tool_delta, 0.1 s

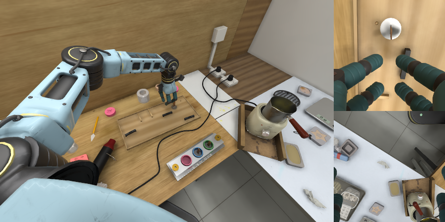R 466 155 -57, 0 100 0, -90 0 44, 112, tips 19 -66 131, 19 66 131, -19 66 131, -19 -66 131. L 6 536 499, 0 100 0, 53 0 -85, 13, tips 18 14 131, 19 -15 132, -19 -14 131, -19 14 130. Base. Head 26 51. Camera 626, 0 78 62, 100 0 0

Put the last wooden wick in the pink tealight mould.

R494494503500501500500 L506501502500499500501t500500500i500500500m500500500r500500500 B518488500
